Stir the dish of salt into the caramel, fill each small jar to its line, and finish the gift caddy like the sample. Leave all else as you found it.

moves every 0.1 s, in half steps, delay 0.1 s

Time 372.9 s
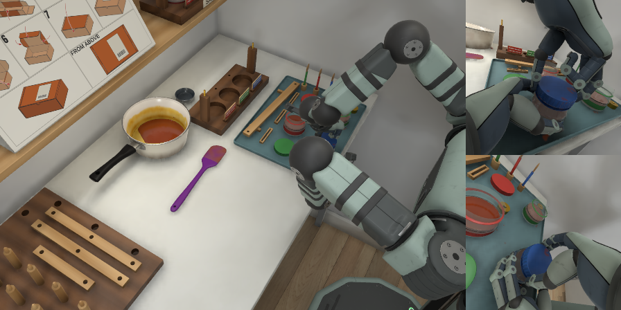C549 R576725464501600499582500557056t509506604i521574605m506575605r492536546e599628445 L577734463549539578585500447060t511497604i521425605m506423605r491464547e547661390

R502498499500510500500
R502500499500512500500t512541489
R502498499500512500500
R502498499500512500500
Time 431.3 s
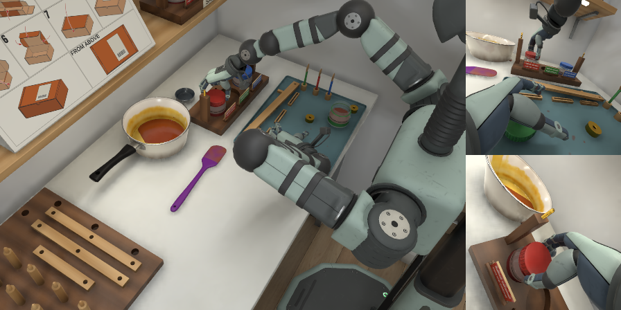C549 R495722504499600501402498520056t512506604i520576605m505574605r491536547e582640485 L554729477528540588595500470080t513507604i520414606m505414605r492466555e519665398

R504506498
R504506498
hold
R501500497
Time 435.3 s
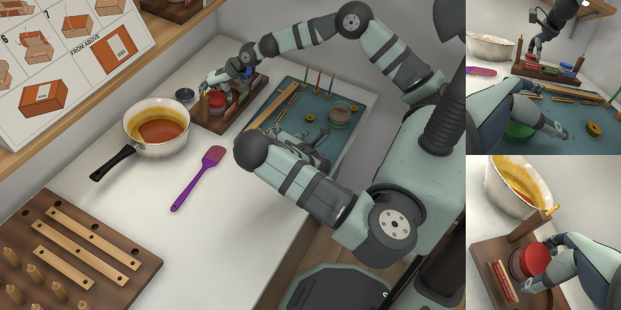C549 R495724504499600501402498520075t512495604i520583605m505583605r491534556e581641486 L554729477528540588595500470080t513507604i520414606m505414605r492466555e519665398

R504458498 L504464498t500501500i500499500m500499500
R504420498 L504432498
R502432495 L499444494
L497476495
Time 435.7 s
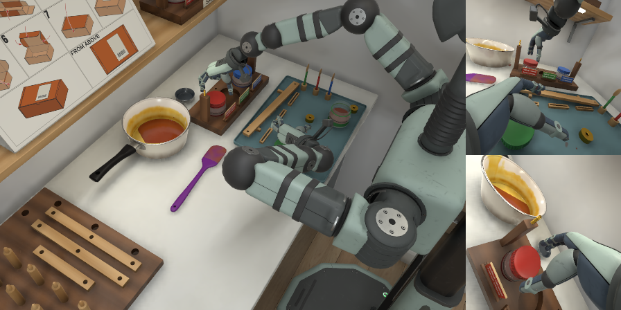C549 R495716505499600501402498520075t512495604i520583605m505583605r491534556e583636485 L555722477528539588595500470080t513508604i520414606m505414605r492466555e514671391

hold
R502500504
hold
hold
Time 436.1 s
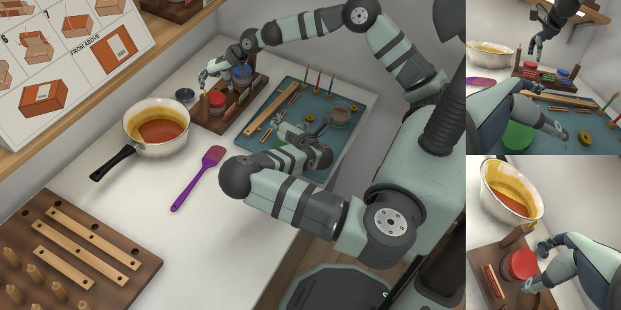C549 R495713504499600501402499520075t512495604i520583605m505583605r491534556e584635484 L554719477528539588595500470080t512508604i520414606m505414605r492466555e512674387

hold
L503498496
R501498497
hold
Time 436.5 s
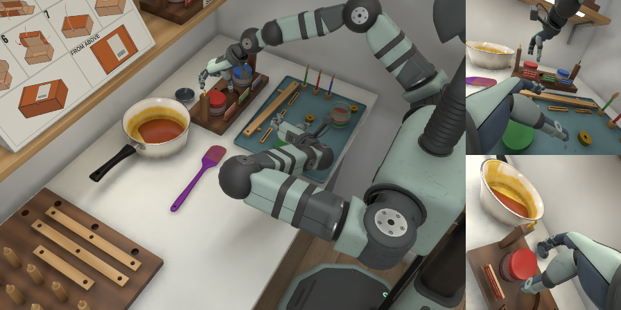C549 R495712504499600502402498520075t512495604i520583605m505583605r491534556e584635484 L554719476528539588595500470080t512508604i520414606m505414605r492466555e512674387

hold
B497499496
B486498482
B472496464
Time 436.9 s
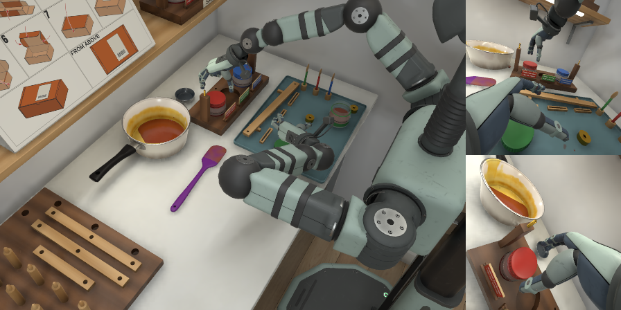C549 R496713505499600502402499521075t512495604i520583605m505583605r491534556e585635484 L555719477528539588595500469080t512508604i520414606m505414605r492466555e512674388

R512492498 B462495451
L516492496 B459495448
L508496498 B465496456
B479497472
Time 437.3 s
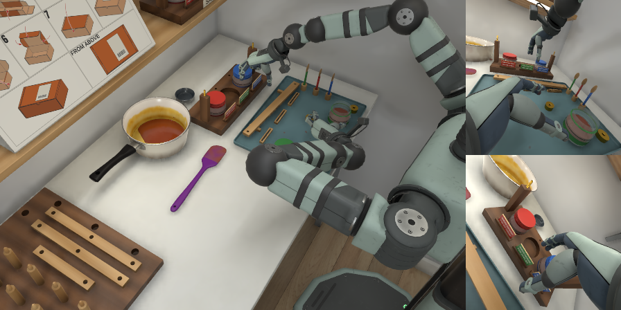C549 R530711514498600502406498534075t512495604i520583605m505583605r491534556e611634482 L584718478540539583590501456080t512508604i520414606m505414605r492466555e526674396

hold
hold
hold
hold
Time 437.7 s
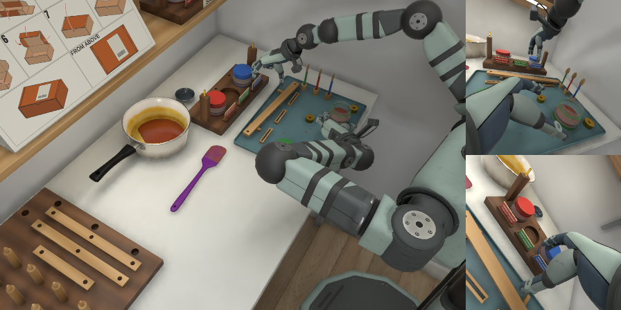C549 R534713516499600502407499537075t512495604i520583605m505583605r491534556e619636480 L587719478543539581589499454080t512508604i520414606m505414605r492466555e531674398

hold
hold
hold
hold
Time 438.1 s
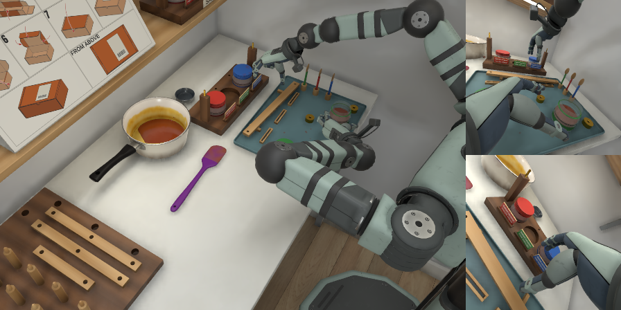C549 R536712516499600502407498537075t512495604i520583605m505583605r491534556e619635480 L589718478543539581588500453080t512508604i520414606m505414605r492466555e531674398

hold
hold
R501502472500488500500 L507520514500488500500
R502508449500476500500 L513542534501476502500
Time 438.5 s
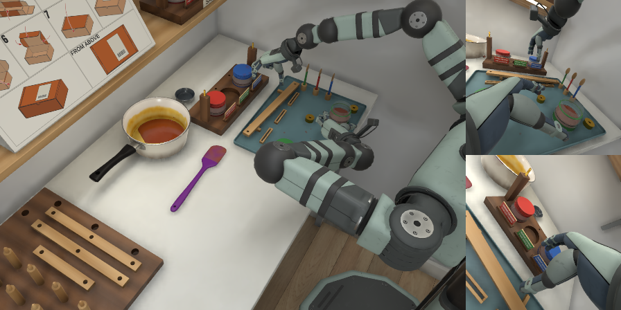C549 R535712516499600502407499537075t512495604i520583605m505583605r491534556e619635480 L588719478543539581589500453080t512508604i520414606m505414605r492466555e531674398

R509514436500468500500 L515552542501472502500
R519516433499464498500 L513546541500476500500
R523516431497464499500 L509528522500486500500
R522518427498462501500
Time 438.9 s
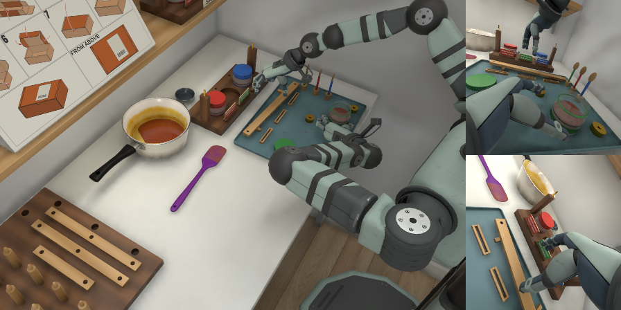C549 R538716503500600501401499512075t512495604i520583605m505583605r491534556e621633480 L591729488527539588596500471080t513508604i520414606m505414605r492466555e540687407

R522518425500462500500
R521518428499464498500 L498498496
R522518430499464498500
R523518429499464498500
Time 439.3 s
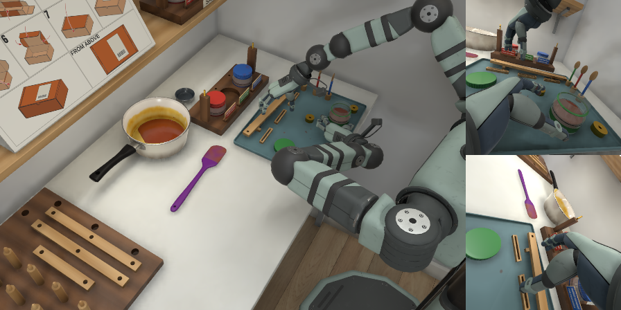C549 R542719489499600501401499488075t512495604i520583605m505583605r491534556e623631480 L591729488526539588596500472080t513508604i520414606m505414605r492466555e542689408

R523516429500464500500
R522516430500464500500
R518514441500468500500
R514512454499476498500
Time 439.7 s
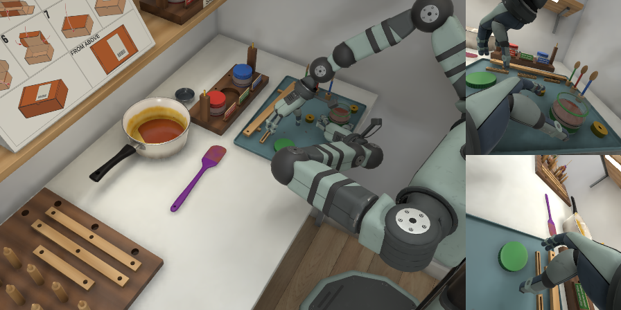C549 R547724473500600501408500460075t512495604i520583605m505583605r491534556e623630478 L591729488526539588596500472080t513508604i520414606m505414605r492466555e542689408

R508506473499486498500
hold
hold
hold
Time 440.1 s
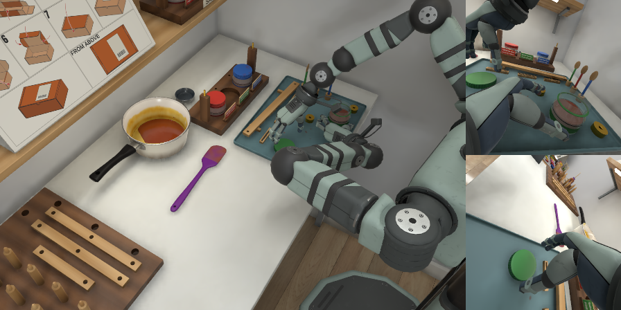C549 R549725468500600500412500452075t512495604i520583605m505583605r491534556e621630477 L591729488526539588596500472080t513508604i520414606m505414605r492466555e542689408

hold
hold
R500500500
hold
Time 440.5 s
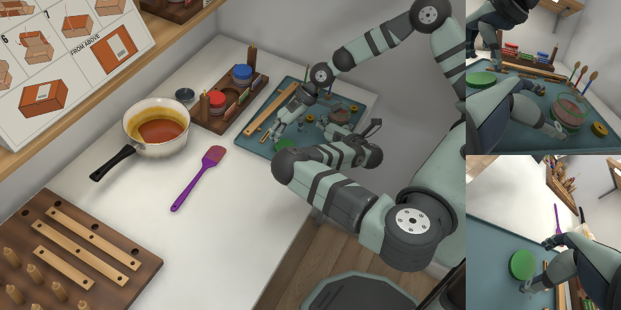C549 R549725469500600500412500452075t512495604i520583605m505583605r491534556e621630477 L591729488526539588596500472080t513508604i520414606m505414605r492466555e542689408

R501500497
hold
hold
hold
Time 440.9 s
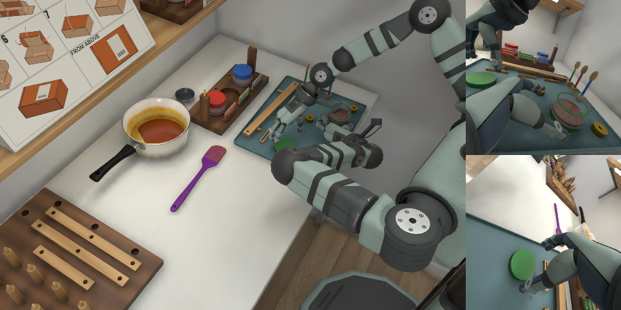C549 R548725469500600500412500452075t512495604i520583605m505583605r491534556e621630477 L591729488526539588596500472080t513508604i520414606m505414605r492466555e542689408

hold
hold
hold
hold
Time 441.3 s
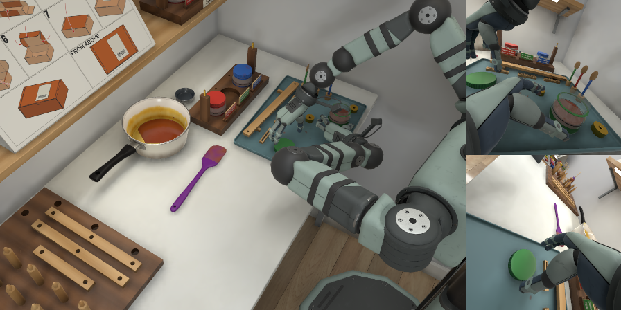C549 R548725469500600500412500452075t512495604i520583605m505583605r491534556e621630477 L591729488526539588596500472080t513508604i520414606m505414605r492466555e542689408

R498530496
R497560495
R498560496498500501500
R499542498
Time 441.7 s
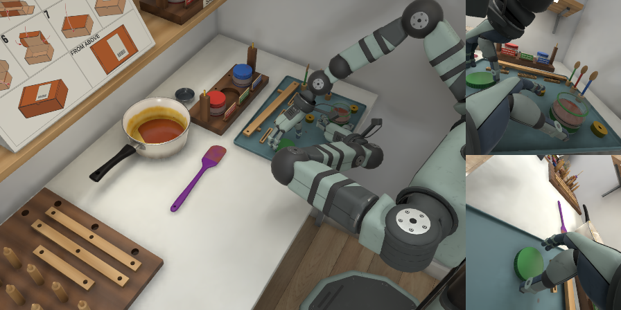C549 R548734468500600500412500452075t512495604i520583605m505583605r491534556e618634478 L591729488526539588596500472080t513508604i520414606m505414605r492466555e542689408

R501520497
R503506496
hold
hold
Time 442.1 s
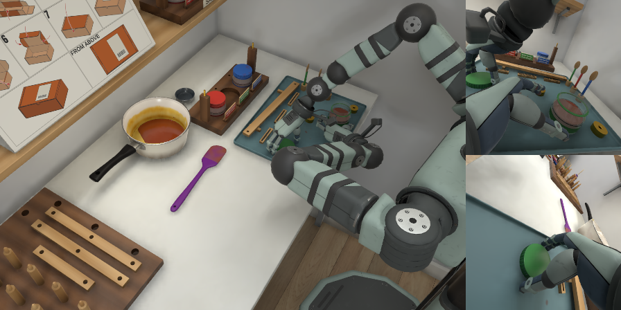C549 R548737468499600499412499452075t512495604i520583605m505583605r491534556e616638480 L591729488526539588596500472080t513508604i520414606m505414605r492466555e542689408

hold
hold
hold
hold
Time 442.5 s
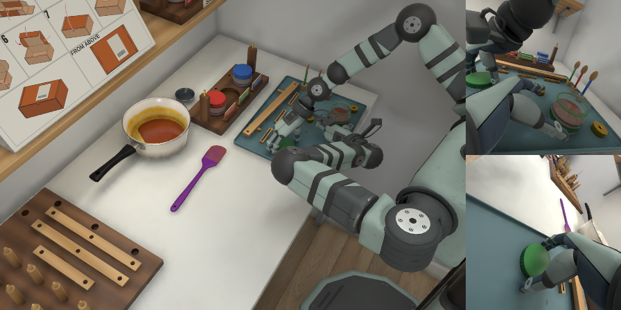C549 R548737468499600499412499452075t512495604i520583605m505583605r491534556e616638480 L591729488526539588596500472080t513508604i520414606m505414605r492466555e542689408

hold
hold
hold
hold
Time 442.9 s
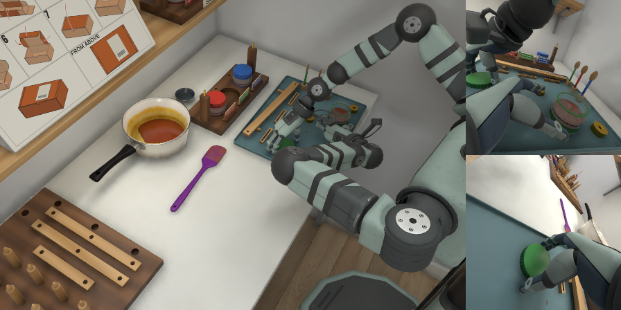C549 R548737468499600499412499452075t512495604i520583605m505583605r491534556e616638480 L591729488526539588596500472080t513508604i520414606m505414605r492466555e542689408

hold
hold
hold
hold
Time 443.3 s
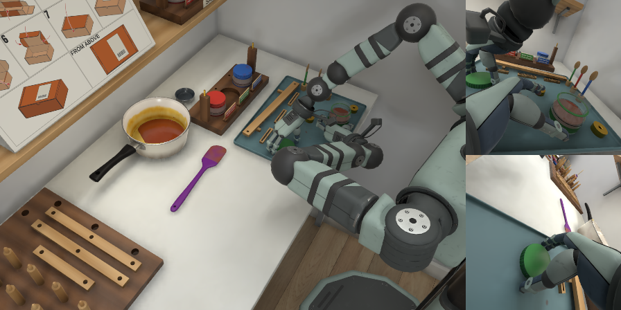C549 R548737468499600499412499452075t512495604i520583605m505583605r491534556e616638480 L591729488526539588596500472080t513508604i520414606m505414605r492466555e542689408

hold
hold
hold
hold
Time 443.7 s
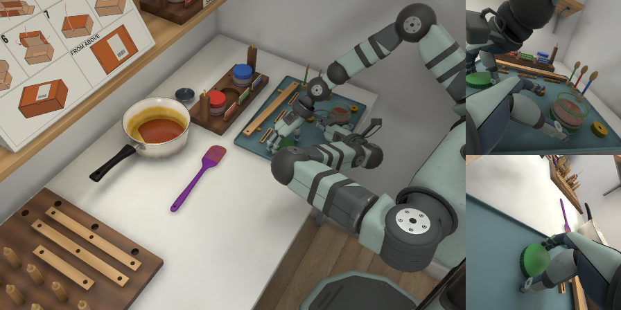C549 R548737468499600499412499452075t512495604i520583605m505583605r491534556e616638480 L591729488526539588596500472080t513508604i520414606m505414605r492466555e542689408

hold
Rt500502500i500499500m501499500
Rt500505500i500495500m500495500
Rt500506500i500494500
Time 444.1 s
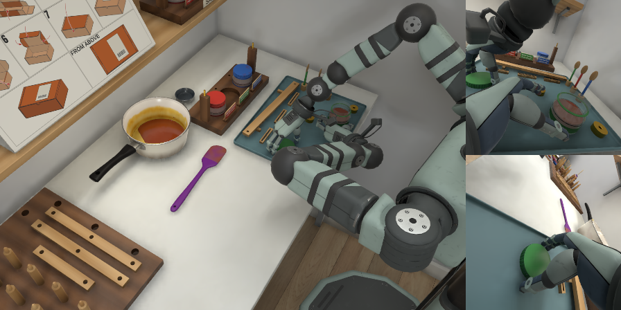C549 R548737468499600499412499452075t512496604i520583605m505583605r491534556e616638480 L591729488526539588596500472080t513508604i520414606m505414605r492466555e542689408

Rt500506500i500495500m500494500
Rt500506500i500494500m500494500
Rt500506500i500494500m500494500
Rt500506500i500494500m500494500
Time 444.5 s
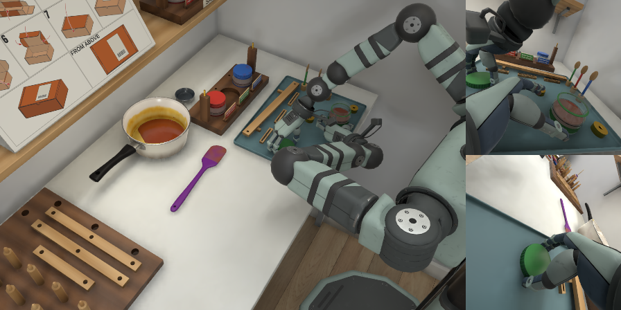C549 R548737468499600499412499452062t512502604i520575605m505578605r491534556e616638480 L591729488526539588596500472080t513508604i520414606m505414605r492466555e542689408

Rt500501500i500500501m500495500
Rm500495500
Rt500503500i500498500m500499500
Rt501516500i500493500m500495500r500500498
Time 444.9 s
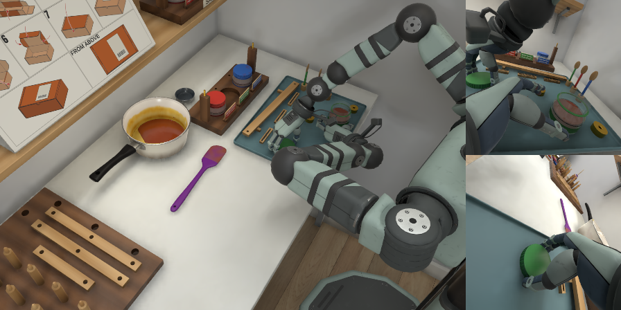C549 R548737468499600499412499452060t512502604i520575606m505574605r491534556e616638480 L591729488526539588596500472080t513508604i520414606m505414605r492466555e542689408

Rt502527498i499487499m500490499
Rt502532495i499483499m500486498r500500497
Rt502531495
Rt502531495m500485498r500500498
